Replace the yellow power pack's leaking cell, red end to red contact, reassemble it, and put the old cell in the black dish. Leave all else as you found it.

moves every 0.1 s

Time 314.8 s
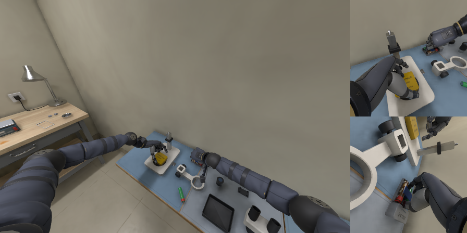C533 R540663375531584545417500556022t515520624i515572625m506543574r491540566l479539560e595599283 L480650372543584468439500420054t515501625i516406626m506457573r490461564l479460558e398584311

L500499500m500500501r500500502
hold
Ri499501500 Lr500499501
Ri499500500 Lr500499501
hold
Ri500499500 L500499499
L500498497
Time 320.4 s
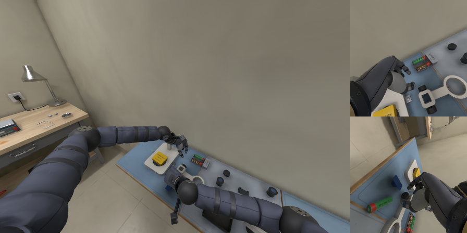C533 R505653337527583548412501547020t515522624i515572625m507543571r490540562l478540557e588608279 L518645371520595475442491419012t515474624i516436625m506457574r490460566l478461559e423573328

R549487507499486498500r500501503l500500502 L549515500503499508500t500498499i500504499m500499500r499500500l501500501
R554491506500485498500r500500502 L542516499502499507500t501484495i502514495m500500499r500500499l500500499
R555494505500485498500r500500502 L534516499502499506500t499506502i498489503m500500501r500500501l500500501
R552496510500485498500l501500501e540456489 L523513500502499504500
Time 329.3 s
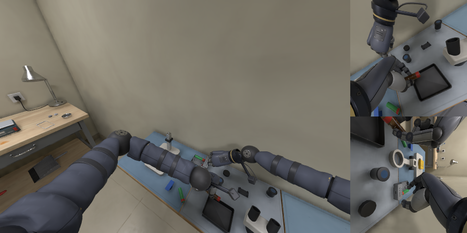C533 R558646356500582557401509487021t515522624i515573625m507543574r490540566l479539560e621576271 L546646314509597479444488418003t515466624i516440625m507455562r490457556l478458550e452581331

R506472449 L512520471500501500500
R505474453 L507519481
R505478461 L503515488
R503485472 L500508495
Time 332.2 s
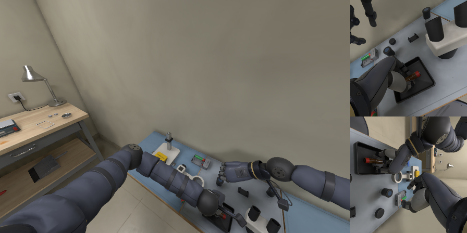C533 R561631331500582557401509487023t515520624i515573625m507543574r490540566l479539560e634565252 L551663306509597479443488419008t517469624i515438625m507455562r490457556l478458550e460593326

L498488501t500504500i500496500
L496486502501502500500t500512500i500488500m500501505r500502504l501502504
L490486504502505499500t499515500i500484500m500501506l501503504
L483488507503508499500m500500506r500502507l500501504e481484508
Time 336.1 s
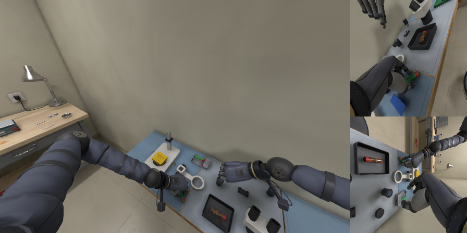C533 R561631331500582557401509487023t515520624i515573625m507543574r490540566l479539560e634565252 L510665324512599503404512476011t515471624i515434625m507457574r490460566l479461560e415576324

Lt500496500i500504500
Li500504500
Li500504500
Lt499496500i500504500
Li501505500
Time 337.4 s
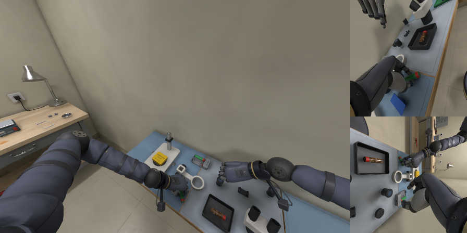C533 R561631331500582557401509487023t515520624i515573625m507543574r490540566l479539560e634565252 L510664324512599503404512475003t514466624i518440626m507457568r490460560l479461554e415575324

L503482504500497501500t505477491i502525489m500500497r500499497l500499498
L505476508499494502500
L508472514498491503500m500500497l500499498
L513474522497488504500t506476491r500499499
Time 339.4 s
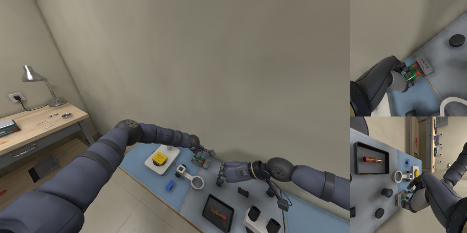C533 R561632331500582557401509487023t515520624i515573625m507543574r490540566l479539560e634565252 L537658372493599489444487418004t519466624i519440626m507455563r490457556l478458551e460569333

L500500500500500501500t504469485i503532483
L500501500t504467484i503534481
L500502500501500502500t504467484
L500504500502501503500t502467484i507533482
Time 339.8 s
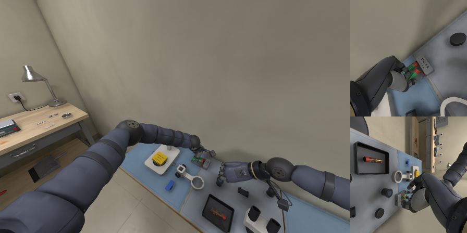C533 R561632331500582557401509487023t515520624i515573625m507543574r490540566l479539560e634565252 L537659372490599490444486418002t523465624i516440625m507455563r490457556l478458551e461569332

L500506500502501503500
L500507500t498468485
L500508500
L500509500e502510499
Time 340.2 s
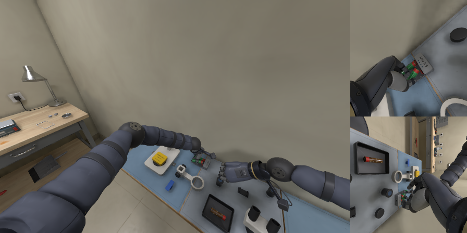C533 R561632331500582557401509487023t515520624i515573625m507543574r490540566l479539560e634565252 L537662372488599491444486418002t523465624i516440625m507455563r490457556l478458551e463571332

L500508500e498512498
L499509499500500501500t497468484e499512498
L499511499
Lt496468485i507533482
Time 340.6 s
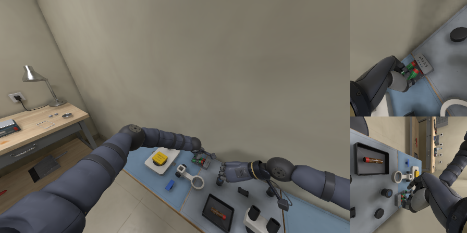C533 R562631331500582557401509487023t515520624i515573625m507543574r490540566l479539560e634565253 L537662373488599492444486418003t523466624i516441625m507455563r490457556l478458551e462574332

L499511499t497467484
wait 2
L499510499t497471487i506529486
L499508499t496474489i505526488
L499504499t496476490i505524489
L499500499t495478491i504523490
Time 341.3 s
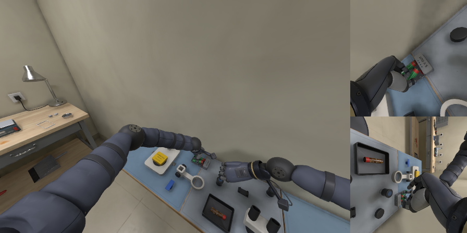C533 R561631331500582557401509487023t515520624i515573625m507543574r490540566l479539560e634565253 L537662373488599491444486418003t523466624i516440625m507455563r490457556l478458551e462574332

L499496500t495479492i504522491
L499493500t496480493i504521492
L500492500t499480493i501521491
L500494500t502481493
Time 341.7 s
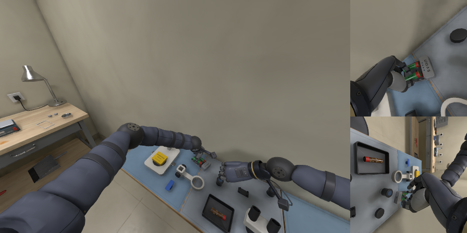C533 R561631331500582557401509487023t515520624i515573625m507543574r490540566l479539560e634565252 L537659372487599491444485418003t516465624i520439626m507455563r490457556l478458551e461572332

Lt505481493
L500499500t507481493
Li502520492
hold
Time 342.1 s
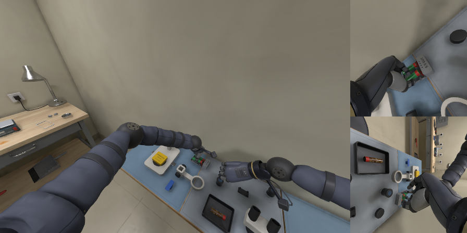C533 R561631331500582557401509487023t515520624i515573625m507543574r490540566l479539560e634565252 L537659372487599491444485418004t520466624i516440625m507455563r490457556l478458551e461572332

hold
Li503518493
hold
L499501500
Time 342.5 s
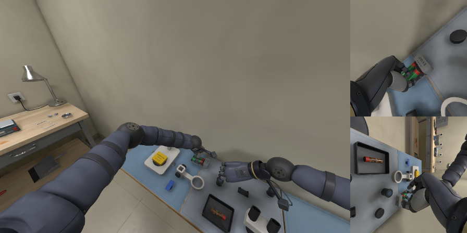C533 R561631331500582557401509487023t515520624i515573625m507543574r490540566l479539560e634565252 L537659372487599491444485418004t521466624i516440625m507455562r490457556l478458551e461572332

L499503499
L498505498500501500500
L499505498500503500500
L499504499500504500500
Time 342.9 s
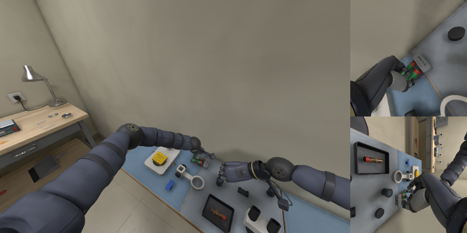C533 R561631331500582557401509487023t515520624i515573625m507543574r490540566l479539560e634565252 L536661372487599492442485420003t521466624i516440625m507455562r490457556l478458551e460573332

L499503499500505500500
L500503499500506500500
L500503500500505500500
L500503500500504500500
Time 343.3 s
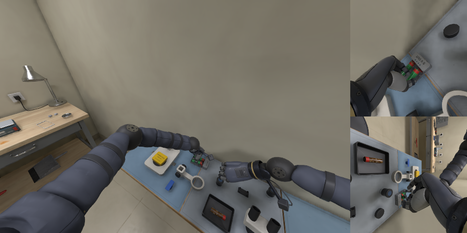C533 R561631331500582557401509487023t515520624i515573625m507543574r490540566l479539560e634565252 L536662372486599493436486425003t522466624i516440625m507455562r490457556l478458551e460574332

L500503499500503500500
L500503499
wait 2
Lt500485495i502515495
Lt500488496i502512496
Lt499489497i501510497
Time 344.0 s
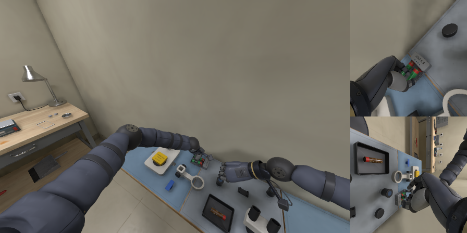C533 R561631331500582557401509487023t515520624i515573625m507543574r490540566l479539560e634565252 L536662372486599493434486426004t523466624i515440625m507455562r490457556l478458551e460574332

L499503498t498491497i501509497
Lt498492498
Li501508498
Lt498493498
L499503499
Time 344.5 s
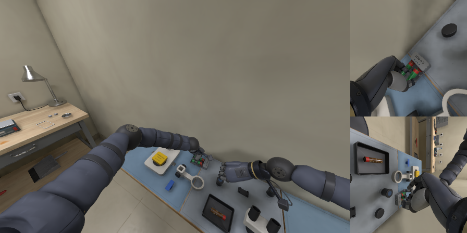C533 R561631331500582557401509487023t515520624i515573625m507543574r490540566l479539560e634565252 L536662372486599493434486426004t522466624i515439626m507455562r490457556l478458551e459574332

Lt498494498
Li501508498m500500501l501500501
hold
Lr500500501
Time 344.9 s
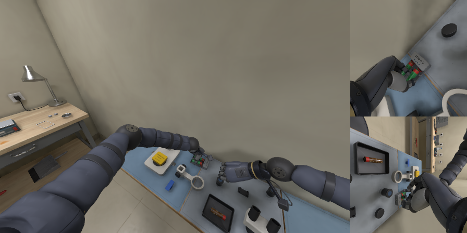C533 R561631331500582557401509487023t515520624i515573625m507543574r490540566l479539560e634565252 L536662372486599493434486426004t521466624i515439626m507455563r490457556l478458551e459574332

Lt499496499i501506498
L500501500t499499500i500502500r500500499
L500500500500500500500t500501500i500499500r500500499
L499498499502497498500t500502500i500498500
L499496499504494495500
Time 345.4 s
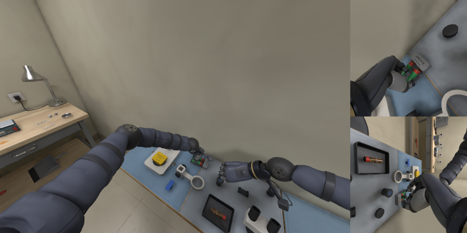C533 R561631331500582557401509487023t515520624i515573625m507543574r490540566l479539560e634565252 L536662371489599495436489424007t521468624i515437626m507455563r490457556l479458551e458574332

L498494498506490493500
L498492497507488491500t499500500i500499500m500501501r500501501l500501501e486500501
L499493497506489491500t497501500m500501505r500502503l500502504
L500495498504492494500t496501501m500500505r500503504l500501504
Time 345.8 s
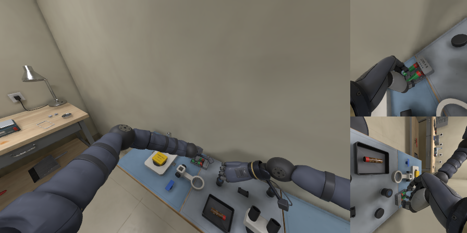C533 R561632331500582557401509487023t515520624i515573625m507543574r490540566l479539560e634565252 L536659371501600503449503414008t520469624i515436626m507456566r490459559l478460554e453574332

L500498499502496497500t496501500m500500504r500501506l500501502
Lt497501500l501502503
Lm499500502r500500504l501501504
Lm499500502
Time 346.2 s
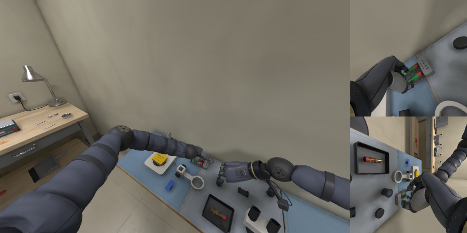C533 R561632331500582557401509487023t515520624i515573625m507543574r490540566l479539560e634565252 L536659371503600504451505413009t516470624i515435626m506456570r490460564l479461558e452575332

Lt499497500i500506499m500501505r500500502
Lt499496500l500500501
L501501500t499496500i500506500m500500503
L501502500500499500500t500496500i501504500
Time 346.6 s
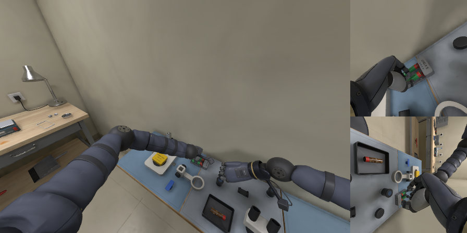C533 R561632331500582557401509487023t515520624i515573625m507543574r490540566l479539560e634565252 L536659371503600504451505413002t515466624i516441626m506457574r490460566l479461559e452575332

L501502500t500496500
L500504500t500497499i500504499
L500506500t502484494i503518493m500500498r500500498l500500498
L500507499t500496499i500504499m500500499r500501500l501500500
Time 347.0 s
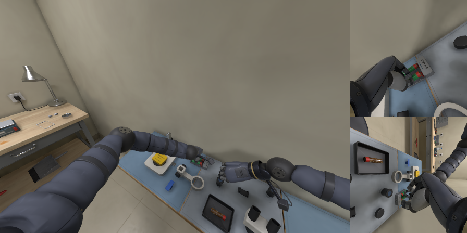C533 R561632331500582557401509487023t515520624i515573625m507543574r490540566l479539560e634565252 L537660371503600505452505413000t516461623i517448624m506456573r490460565l479461559e453577332

L500510499t500496499i500503499m500500499r500500499l500500499
L500513499i500502499m500500499r500500499
L499514500m500500498r500499498l500499498
L499516499
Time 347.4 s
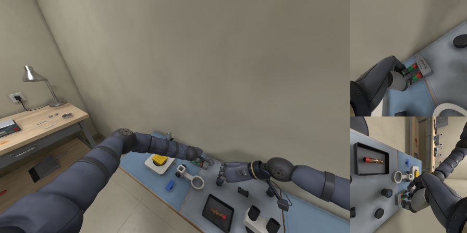C533 R562631331500582557401509487023t515520624i515573625m507543574r490540566l479539560e635565253 L537662372503600505452506413000t514461623i517447624m506456572r490459564l479461557e454578332

L499519499
L499521500m500500499
L498522500
hold
hold
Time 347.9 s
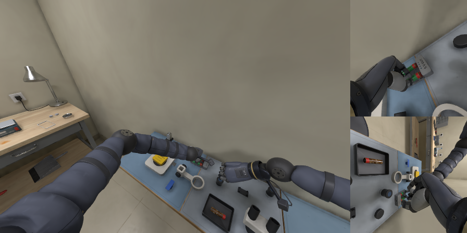C533 R562631332500582557401509487023t515520624i515573625m507543574r490540566l479539560e635565254 L538662373503600506452507413000t514462623i517447624m506456571r490459563l479460557e454579333

hold
hold
L498519499e504504499
L498514499e503502500
L498507500
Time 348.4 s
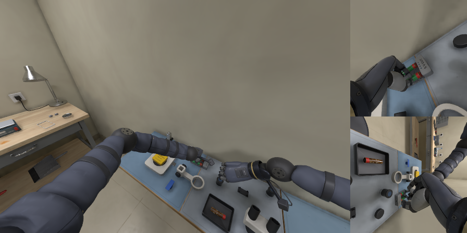C533 R562631331500582557401509487023t515520624i515573625m507543574r490540566l479539560e635565253 L537662372503600505452506413000t514462623i517446624m506456571r490459563l479460557e454578333

L498500500
L499496499
L499494499t501496499
L499495500t501496499i501504499
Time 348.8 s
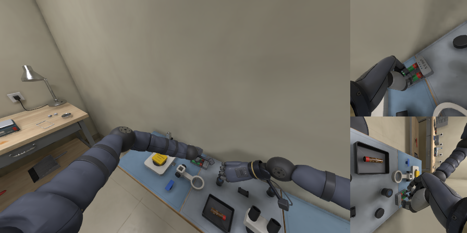C533 R561631331500582557401509487023t515520624i515573625m507543574r490540566l479539560e634565252 L536660370502600504452505413000t515460623i517448624m506456571r490459563l479460557e453576332

Lt501495498i501505498r500500499
Lt501494498i501506498m500500499l500500499
Lt501499500i500501500m500500503r500501503l500501502
R499501500500501500500 L500499500t501494498i501506498m500500502r500500502l500500502
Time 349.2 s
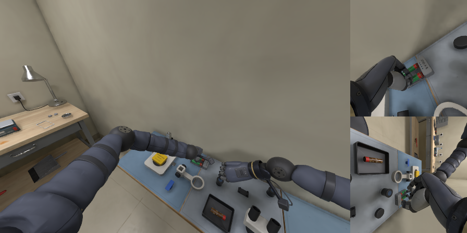C533 R561631331500582557401509487023t515520624i515573625m507543574r490540566l479539560e634565252 L536659371503600504452505413000t515459623i517448624m506456571r490460563l479460557e452576332

R494502497500502500500 L499497499t500507502i499493502m500500502r500500502
R486504494500504500500 L497494500500500499500t500533504i498466504m500500501l500500501
R475508491500507501500 L489490501499500498500t500547502i497449500m500500502r500500501
R466512487500510501500 L480488502498501497500t500543497i499458496
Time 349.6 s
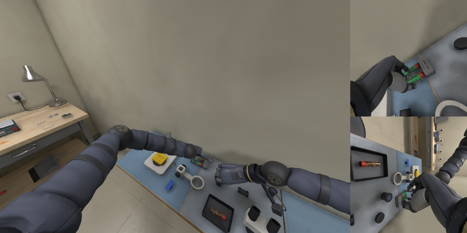C533 R555633329503582557401508493023t515520624i515573625m507543574r490540566l479539560e633565255 L534657371504600504452505413036t515488627i515416628m506456573r490460565l478461559e449574332

R459513484500511502500e490534511 L470488503496502495500e466487500
R456513483500512502500e485549509 L464488503495502494500i501493498
R455514486500514502500 L457487504494502493500
R452515491501516502500 L450488504493502491500t500501500
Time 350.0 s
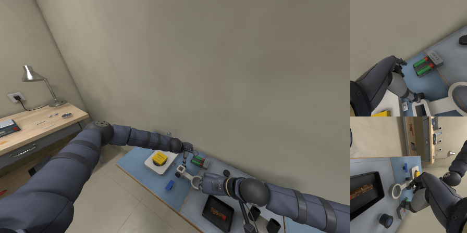C533 R537640322511583555401506511023t515520624i515573625m507543574r490540566l479539560e626583261 L519651372513599497449504414071t515512623i515394624m506456574r490460566l478461559e431569331

R449516498501516502500 L445488505493503490500e448482486
R448516507501516502500 L444489504493503491500e457473486
R454515513501514502500 L451490504493503492500e470472489
R464512514500511501500 L462494503494502493500e477483490
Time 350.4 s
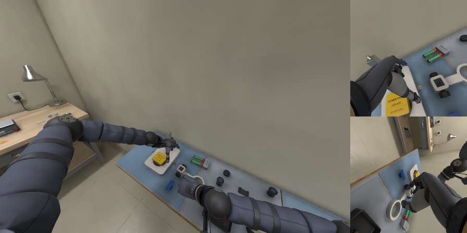C533 R516647323521583551406503534023t515520624i515573625m507543574r490540566l479539560e606604271 L497646373526596486446502416072t515512623i515394624m506456574r490460566l478461559e413559325

R471510515500509501500 L469497504496501494500e478501488
R471511515501509501500 L471500503496502495500e472521482
R467512516501510501500 L467504502495502494500e469532477
R467511516500510501500 L467507502495502494500e475531478
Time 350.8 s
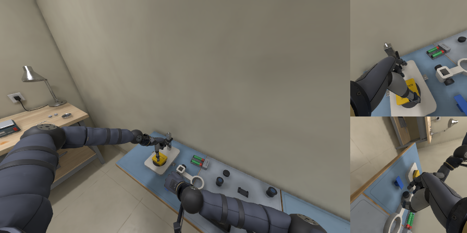C533 R502651330527583548412501548023t515520624i515573625m507543574r490540566l479539560e588612276 L483646374534592479445502417072t515512623i515394624m506456574r490460566l478461559e400565317

R475508513500507501500 L476508502497502495500e486523485
R486504508501504501500 L487508501498502497500
R495502503
L501501499500500500500
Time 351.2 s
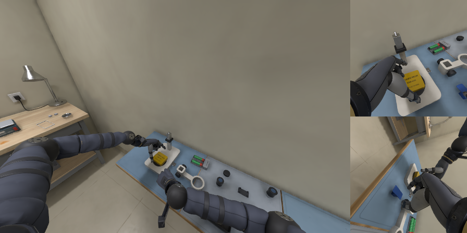C533 R495654334530584546416500555023t515520624i515573625m507543574r490540566l479539560e578614278 L476649375538589475443502418072t515512623i515394624m506456574r490460566l478461559e397573313

R500500500500500500500
hold
hold
hold
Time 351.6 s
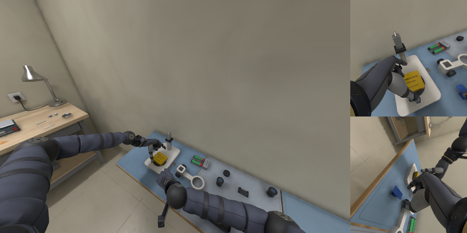C533 R495654334530584545416500555023t515520624i515573625m507543574r490540566l479539560e578614278 L476649375538589476443502418072t515512623i515394624m506456574r490460566l478461559e397573313

R501501500
R501504500
R500507500500501500500
R500510500
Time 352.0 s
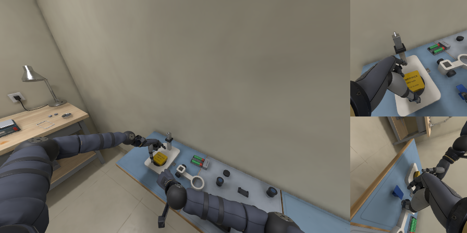C533 R495656334530584545417500555023t515520624i515573625m507543574r490540566l479539560e578615278 L476649375538589476443502418072t515512623i515394624m506456574r490460566l478461559e396573313

R500513500500501501500
R500514500
R500513500
R500511500
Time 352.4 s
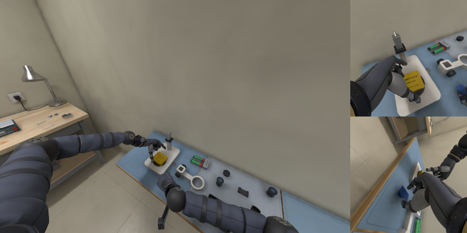C533 R495662334530584545417500556023t515520624i515573625m507543574r490540566l479539560e577617276 L476649375538589476443502418072t515512623i515394624m506456574r490460566l478461559e396573313

R500508499
R500505499
R501503500
hold
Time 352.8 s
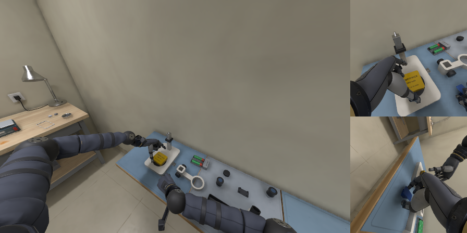C533 R495664334530584545417500556023t515520624i515573625m507543574r490540566l479539560e577618275 L476649375538589476443502418072t515512623i515394624m506456574r490460566l478461559e396573313

hold
hold
Rt500505500i500495500
hold
Ri500495500
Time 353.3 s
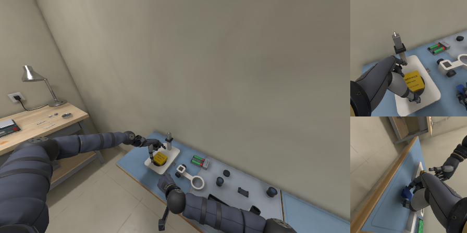C533 R495664334530584545417500556016t515524624i515569626m507543574r490540566l479539560e577618275 L476649375538589476443502418072t515512623i515394624m506456574r490460566l478461559e396573313

Rt500504500i500494500
hold
Rt500504500i500494500
Rt500504500i501494500
